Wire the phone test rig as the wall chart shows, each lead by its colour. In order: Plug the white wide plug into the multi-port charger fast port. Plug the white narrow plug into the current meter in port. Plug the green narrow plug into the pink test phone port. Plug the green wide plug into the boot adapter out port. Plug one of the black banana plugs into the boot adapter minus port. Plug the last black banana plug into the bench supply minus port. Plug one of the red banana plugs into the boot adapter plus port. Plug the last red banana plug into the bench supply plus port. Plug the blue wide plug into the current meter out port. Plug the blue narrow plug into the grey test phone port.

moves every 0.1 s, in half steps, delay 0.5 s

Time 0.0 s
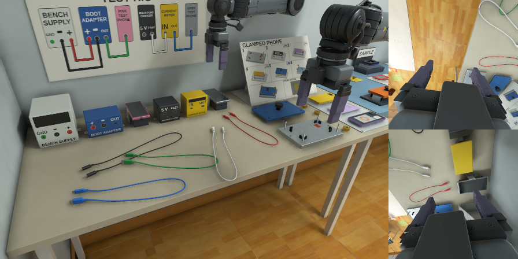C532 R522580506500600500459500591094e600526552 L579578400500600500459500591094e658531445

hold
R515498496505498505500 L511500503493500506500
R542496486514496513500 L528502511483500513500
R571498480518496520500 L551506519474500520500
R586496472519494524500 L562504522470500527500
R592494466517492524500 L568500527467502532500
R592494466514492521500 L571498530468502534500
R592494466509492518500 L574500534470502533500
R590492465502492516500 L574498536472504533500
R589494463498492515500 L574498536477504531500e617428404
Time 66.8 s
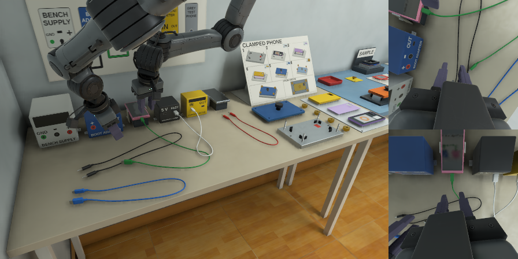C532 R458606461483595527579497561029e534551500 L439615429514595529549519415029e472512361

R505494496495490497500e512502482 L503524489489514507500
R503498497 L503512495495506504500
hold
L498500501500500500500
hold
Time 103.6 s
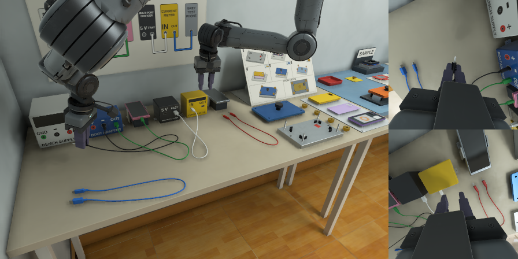C532 R512602500496599517598500521029e595555485 L412616419478597508525497597010e459518351

L481506536498552501500
L480508539498550499500
L481512536498540499500
L484514531500526500500
L492510517500512500500
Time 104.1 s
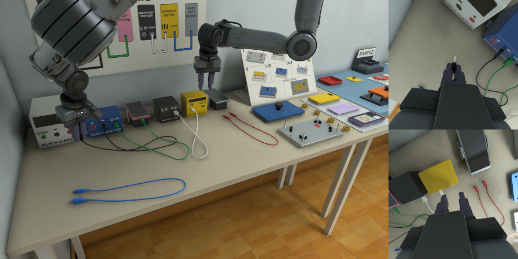C532 R512602500496599517598500521029e595555485 L407616427484597516570500571010e454519358

L497504505500504500500
hold
hold
hold
L481502493
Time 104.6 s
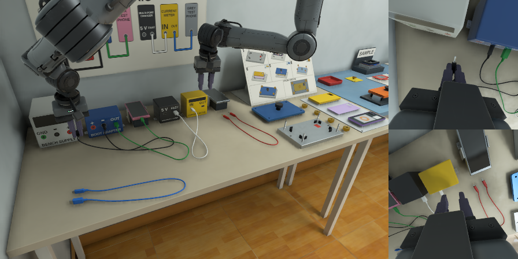C532 R512602500496598517598500521029e595555485 L402619437491598519591500542010e449521369

L460504484
L446510484
L443518489
L448522498
L454520504
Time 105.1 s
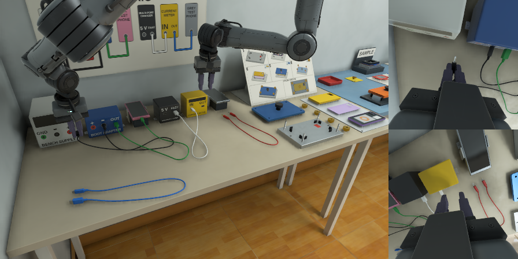C532 R512602500496599517598500521029e595555485 L399619435491598519591500541010e449521369

L466514511
L479508514
L489502513
L493500512
L495500512
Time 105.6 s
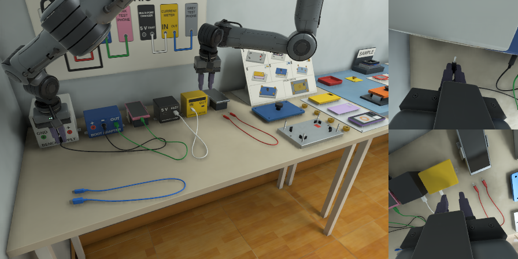C532 R512602500496599517598500521029e595555485 L386624434492598519591500541010e445521382

L497500511
L496500509
L494498510
L494498514
L493498519
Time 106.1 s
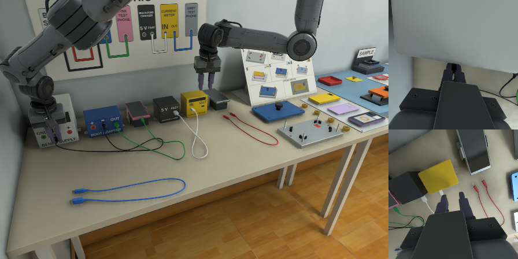C532 R512602500496599517598500521029e595555485 L383625438491598519591500541010e444521390

L494496516
hold
hold
hold
L494494514
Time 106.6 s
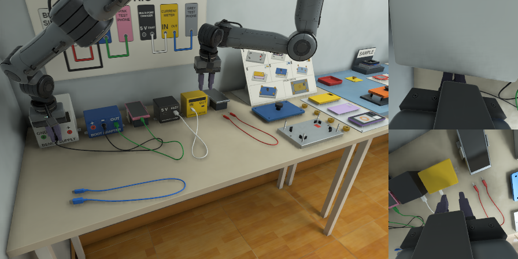C532 R512602499496599517598500521029e595555485 L382625440492598518591500541010e443520394

L491494521
L488494526
L488492530
hold
hold
L495494514
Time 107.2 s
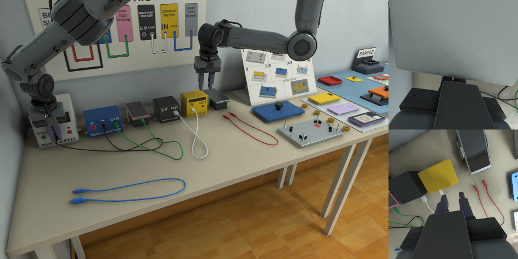C532 R512602499496599517598500521029e595555485 L381625440492598517591500541010e443520397

L499496504
L500498500
L501498498
L503498497
hold
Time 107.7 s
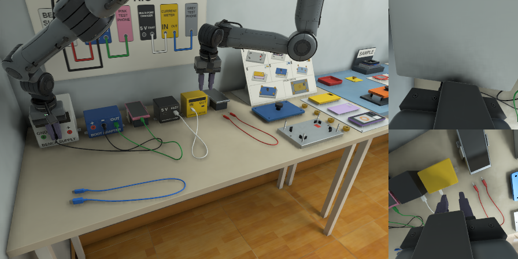C532 R512602499496599516598500521029e595555485 L381625441492598517591500541010e442519399

hold
L503498497500500500519
hold
hold
L503498495501502498500
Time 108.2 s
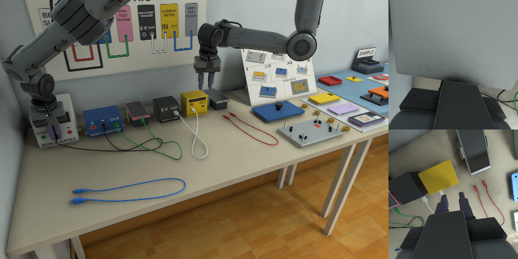C532 R512602500496599517598500521029e595555485 L381625441491598519591501541010e443520396

hold
hold
R502500501 L501496502
R511500503 L503478497
R520500505 L506456492
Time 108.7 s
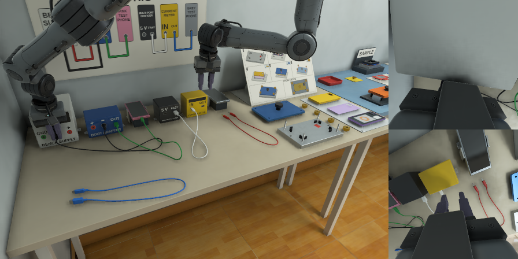C532 R512602500496599517598500521029e595554485 L381625441491598519591501541022e443520395

R528500505 L519436485
R531500508500502500500 L538430487502498499500
R534500509 L569454508504498499500e512492424
R536500509 L596482532505496496500
R536500511 L612498544507496496500
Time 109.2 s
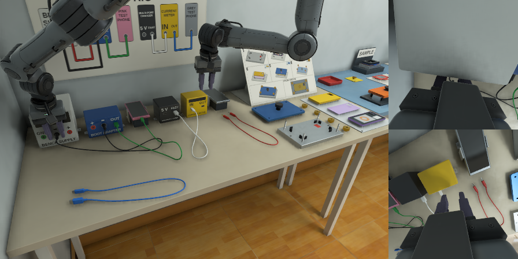C532 R514602500496599517598500521029e597554485 L382621441491598519591500541029e443519389

R536500509 L612502544507496496500
R533500507500502500500 L607502541505496495500
R531500508 L605502542505496496500
R532498510e537490506 L605504544503496497500
R536500509 L607506541503496497500
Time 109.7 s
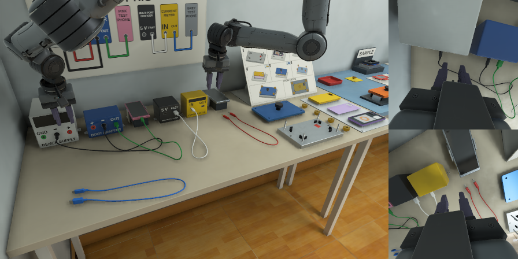C532 R524602503496599517598501520029e606553483 L402609445492597523590498543029e447519370

R534500509 L605506542503496497500
R531500508500502500500 L602506538
R531500506 L600504541502498499500
R534500509 L602506540501496498500
R536500509 L602508540499496498500
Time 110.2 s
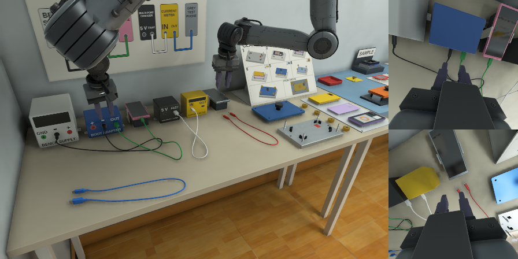C532 R533602505496599517598501520029e616551484 L432610457493596526588493547029e454526367

R531500508 L602508538500496500500e529534531
R531500508500502500500 L600508539500496500500
R531500506 L597508538498496501500
R532498510 L600510539498496501500
R534500509 L599510537498496501500
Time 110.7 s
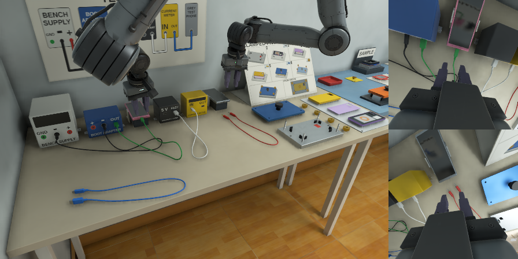C532 R542602508496599517598501519029e624548485 L461612468494596527586492550029e463535373

R531500508 L597510536498496501500
R531500506500502500500 L597510538498496501500
R531500508 L595512536496498501500e530518556
R531500508 L595514536496498501500
R529500509 L593514537497496503500
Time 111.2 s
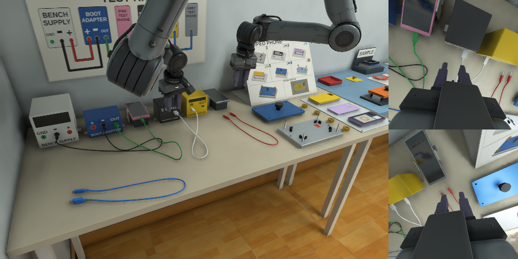C532 R550602510496599517598501518029e633544486 L486614478492596525584493553029e474545384

R531500508 L594516534495496504500
R531500508 L593520535494496502500
R529500509500502500500 L588522532496496501500
R524500506e520476544 L567524523497498503500
R517500502e512482536 L542524516
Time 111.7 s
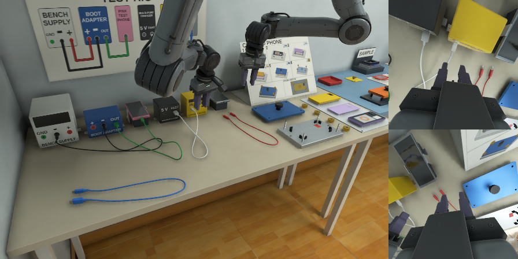C532 R559602512496599517599501517029e642538493 L512618488491597522583495556029e483550400

R506502500e506488523 L519516507
R502502499e503494510 L507506502499500498500
Re501498502
Re500500500
Re500500500
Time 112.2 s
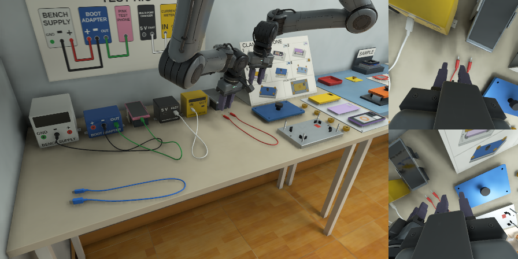C532 R567602514497599517599500516029e649531505 L535624497487598517581500559029e494551416

Re500500500
Re499500498
Re499500498
L500502500
L500516500
L500530500
L500536500
L498536501
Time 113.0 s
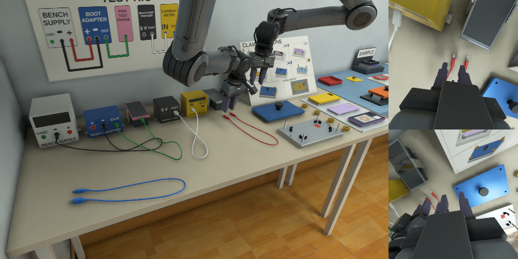C532 R567602514497599517599501516029e649530506 L536625497488598517581500559029e495551416

L500528500
L499518498
hold
L500502500
L500500500500500500471
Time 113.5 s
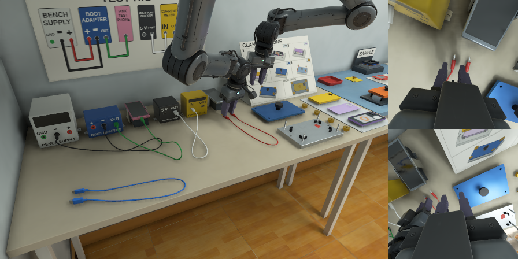C532 R567602514497599517599501516029e649530506 L536632497488598517581500559029e494550419

hold
hold
hold
hold
hold
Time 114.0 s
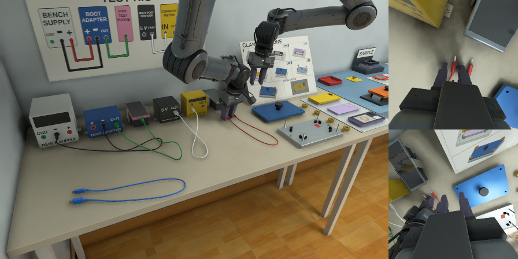C532 R567602514497599517599501516029e649530506 L536635497488598517581500559029e494550419

hold
hold
L492470488501500502500
L482440474
L460434459504502505500
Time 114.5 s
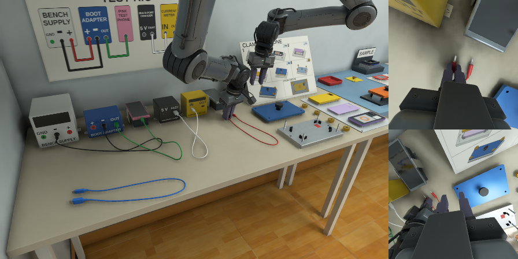C532 R567602514497599517599501516029e649530506 L536635497488598517581500559010e494550419

L437438451506504507500
L419446448506504507500
L410456446504504507500
L409464446504504507500
L409470448504504507500e436468435
L407476449504504507500e438462440
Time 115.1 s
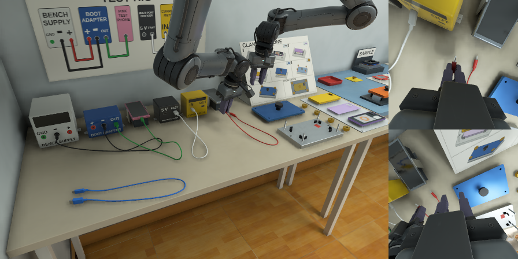C532 R567602514497599517599501516029e649530506 L528621489485597520582500558010e486550406

Re499502498 L404480452502504506500e445458436
L408486451501504504500
L408488453
L407488455501504502500
L409492455501504502500e456442446
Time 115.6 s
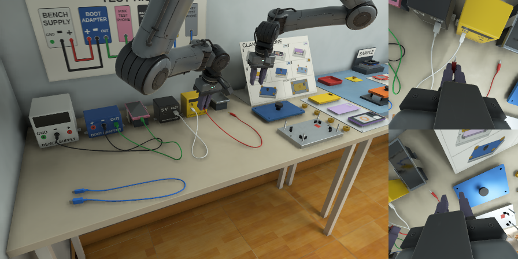C532 R567602514497599517599501516029e649530506 L503611474480595525584503554010e469543386

L409494456501504502500e458438453
Re498502494 L407494457500504500500e467442455
L410498458499504498500
L410500458498504499500
L412500460498504499500
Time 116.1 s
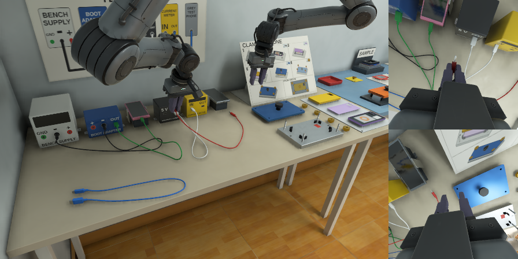C532 R567602514497599517599501516029e649530507 L474608459478594527586505551010e457529369

L411502462498504499500
L411504464497504497500
L414506466495504495500
L414510468495504495500
L412512468495504495500
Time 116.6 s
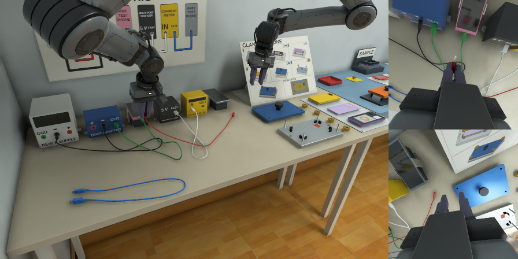C532 R567602514497599517599501516029e649530506 L452607449480594526588505548010e450514358

L413514472495504495500
L415518478495504495500
L420526487495502495500e485506535
Re499502498 L424532494495502495500
L444530507497502497500
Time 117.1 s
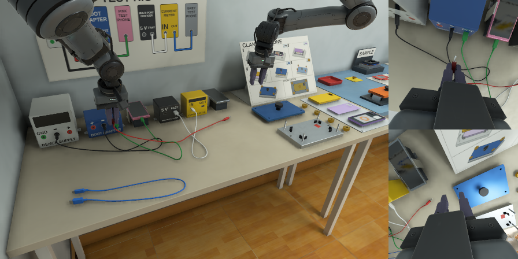C532 R567602514497599517599501516029e649530507 L427610439485596523590503544010e447508356

L468526513
L486518510
L495506504500500500500
L498500499
hold
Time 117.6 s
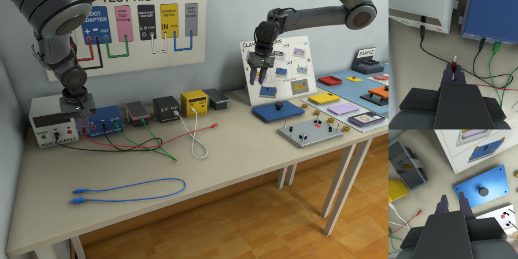C532 R567602514497599517599501516029e649530506 L406617436491598519591500541010e443511366

hold
hold
L518506512
L535512523
L539522535
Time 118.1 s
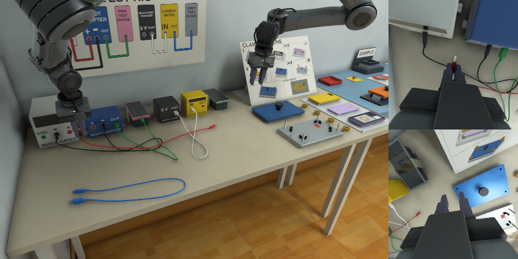C532 R567602514497599517599501516029e649530506 L404619437491598519591500541010e443512369

L530528540
L514522536
L500512529
L493502521
L494500514
L494500510
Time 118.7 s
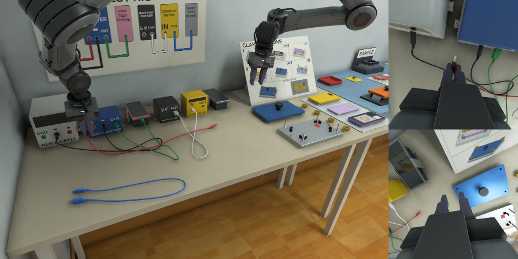C532 R567602514497599517599501516029e649530506 L411623443491598519591500541010e444517373

L496500509
L495498512
L495498512
L494498514
L492498517500500500500
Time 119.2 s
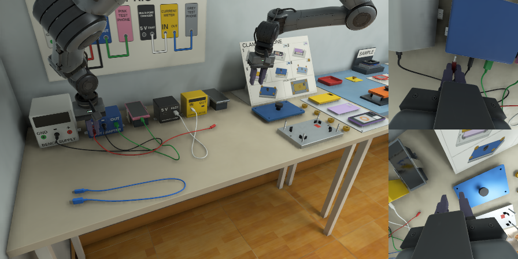C532 R567602514497599517599501516029e649530506 L411625450491598519591500541010e444519378

hold
hold
hold
L493496512
L491496519
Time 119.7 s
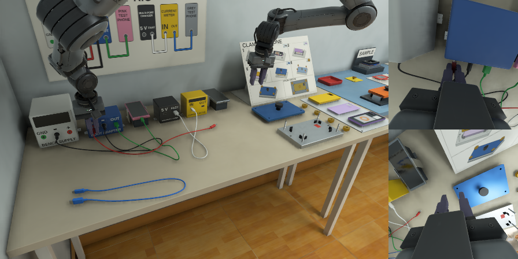C532 R567602514497599517599501516029e649530506 L410625452492598518591500541010e444519381

L488494526
L487494528
L487494528
hold
L494496514
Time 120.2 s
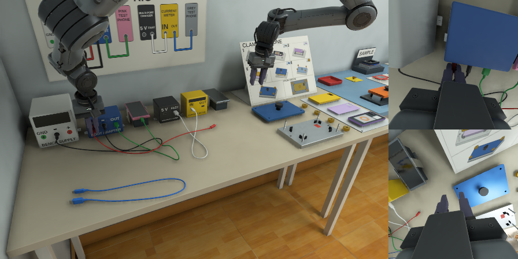C532 R567602514497599517599501516029e649530506 L409625453492598517591500541010e444519383

L497498505
L500498500
L501498496
hold
hold
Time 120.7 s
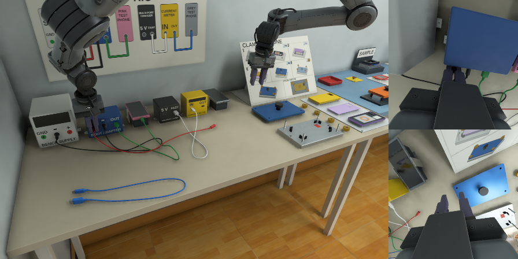C532 R567602514497599517599501516029e649530506 L409625454492598517591500541010e444520384

hold
L501498496500500500519
hold
hold
hold
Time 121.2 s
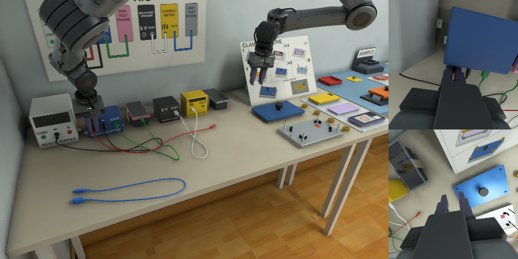C532 R567602514497599517599501516029e649530506 L409625454491598519591500541010e444520383

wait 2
L502490499
L503468495
L509446487500502500500
L517428479500504500500e487460452
L544430486503514497500
